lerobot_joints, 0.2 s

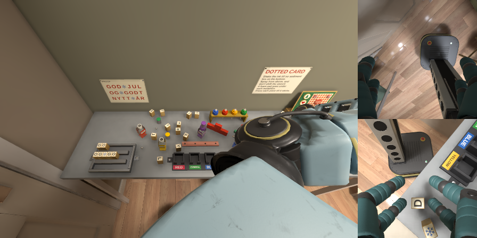R joints 55 145 -117 115 134 -64 -58, 20 -435 78, 6 58 -81, 99 -11 0, 32, tips 19 -24 131, 19 24 131, -19 23 131, -19 -24 131. L joints 147 81 -116 141 119 -103 151, 281 258 297, 0 0 -100, 0 -100 0, 112, tips 19 66 131, 19 -66 131, -19 -66 131, -19 66 131. Torso joints 700. Base. Head -46 50. Camera 104 -55 596, 45 -46 -77, -71 -70 0
{"right_j1.pos": 55.4, "right_j2.pos": 144.7, "right_j3.pos": -117.3, "right_j4.pos": 115.0, "right_j5.pos": 134.4, "right_j6.pos": -64.1, "right_j7.pos": -58.5, "right_grip.pos": 28, "right_thumb_x.pos": 18.6, "right_thumb_y.pos": -24.2, "right_thumb_z.pos": 131.3, "right_index_x.pos": 18.6, "right_index_y.pos": 23.7, "right_index_z.pos": 131.3, "right_middle_x.pos": -18.6, "right_middle_y.pos": 23.4, "right_middle_z.pos": 131.0, "right_ring_x.pos": -18.6, "right_ring_y.pos": -24.1, "right_ring_z.pos": 131.2, "left_j1.pos": 147.4, "left_j2.pos": 81.3, "left_j3.pos": -116.5, "left_j4.pos": 140.9, "left_j5.pos": 119.1, "left_j6.pos": -102.7, "left_j7.pos": 151.0, "left_grip.pos": 100, "left_thumb_x.pos": 18.6, "left_thumb_y.pos": 66.1, "left_thumb_z.pos": 131.1, "left_index_x.pos": 18.6, "left_index_y.pos": -66.1, "left_index_z.pos": 131.0, "left_middle_x.pos": -18.6, "left_middle_y.pos": -66.1, "left_middle_z.pos": 131.0, "left_ring_x.pos": -18.6, "left_ring_y.pos": 66.1, "left_ring_z.pos": 131.0, "t1.pos": 699.9, "forward.pos": 0.0, "left.pos": 0.0, "turn_left.pos": 0.0, "pan.pos": -45.5, "tilt.pos": 50.0}

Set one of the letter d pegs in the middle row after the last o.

{"right_j1.pos": 55.2, "right_j2.pos": 142.0, "right_j3.pos": -119.3, "right_j4.pos": 113.7, "right_j5.pos": 135.4, "right_j6.pos": -61.7, "right_j7.pos": -59.7, "right_grip.pos": 28, "right_thumb_x.pos": 18.6, "right_thumb_y.pos": -24.4, "right_thumb_z.pos": 131.2, "right_index_x.pos": 18.6, "right_index_y.pos": 23.7, "right_index_z.pos": 131.3, "right_middle_x.pos": -18.6, "right_middle_y.pos": 23.7, "right_middle_z.pos": 131.1, "right_ring_x.pos": -18.6, "right_ring_y.pos": -24.2, "right_ring_z.pos": 131.1, "left_j1.pos": 147.4, "left_j2.pos": 81.2, "left_j3.pos": -116.5, "left_j4.pos": 140.9, "left_j5.pos": 119.1, "left_j6.pos": -102.7, "left_j7.pos": 151.0, "left_grip.pos": 100, "left_thumb_x.pos": 18.6, "left_thumb_y.pos": 66.1, "left_thumb_z.pos": 131.1, "left_index_x.pos": 18.6, "left_index_y.pos": -66.1, "left_index_z.pos": 131.0, "left_middle_x.pos": -18.6, "left_middle_y.pos": -66.1, "left_middle_z.pos": 131.0, "left_ring_x.pos": -18.6, "left_ring_y.pos": 66.1, "left_ring_z.pos": 131.0, "t1.pos": 699.8, "forward.pos": 0.0, "left.pos": 0.0, "turn_left.pos": 0.0, "pan.pos": -45.5, "tilt.pos": 50.0}
